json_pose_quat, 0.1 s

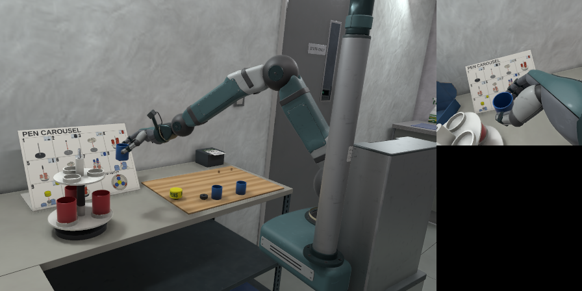R 639 392 246, 23 79 -57, 96 -28 0, 38, tips 15 16 124, 21 69 125, 4 69 125. Camera -502 788 564, 80 -55 -24, -55 -83 7
{"arm": {"position": [0.639, 0.392, 0.246], "rotation": [0.276, -0.710, -0.532, -0.369], "gripper": 0.038, "thumb": [0.015, 0.016, 0.124], "index": [0.021, 0.069, 0.125], "middle": [0.004, 0.069, 0.125]}}

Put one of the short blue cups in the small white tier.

{"arm": {"position": [0.615, 0.442, 0.251], "rotation": [0.291, -0.689, -0.559, -0.358], "gripper": 0.023, "thumb": [0.016, 0.027, 0.122], "index": [0.021, 0.063, 0.124], "middle": [0.004, 0.065, 0.124]}}
